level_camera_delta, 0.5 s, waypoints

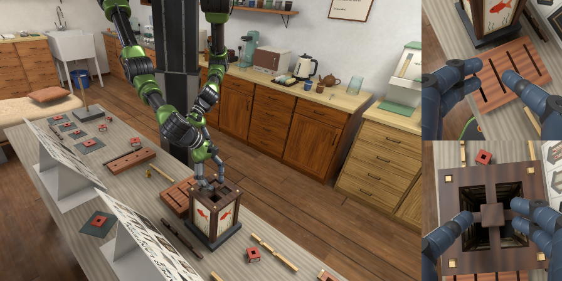R 34 567 622, 36 84 -41, -73 -2 -68, 40, tips 0 -29 146, 12 28 147, -12 29 146. L -31 575 836, 15 77 -62, -97 0 -23, 21, tips 0 20 145, 12 -18 147, -12 -18 146. Base. Camera 795, 2 54 84, 100 -4 0

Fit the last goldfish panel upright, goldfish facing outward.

R474406528500500500499t500499500i500499500m500498500 L500500500500500500501t500501500i500500500m500500500 B500500500
